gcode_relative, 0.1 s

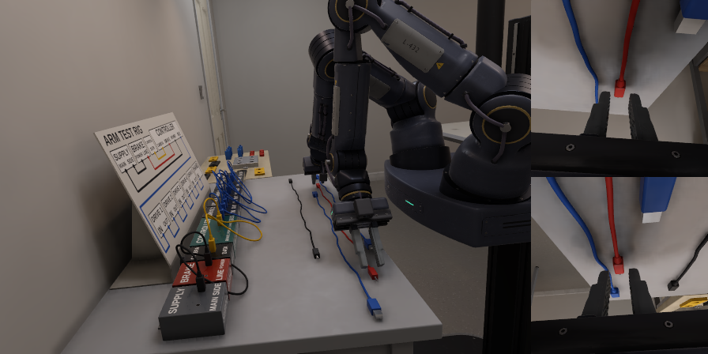R 318 -394 30, 0 -66 -75, 100 0 0, 21. L 319 212 29, -1 67 -74, -100 -1 0, 21. Base. Camera 505 812 371, 0 -97 -25, -99 2 -10

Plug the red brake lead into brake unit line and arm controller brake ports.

T1 G91 G1 X0.0 Y-1.0 Z-4.2
T2 G91 G1 X-0.4 Y-0.4 Z-4.4
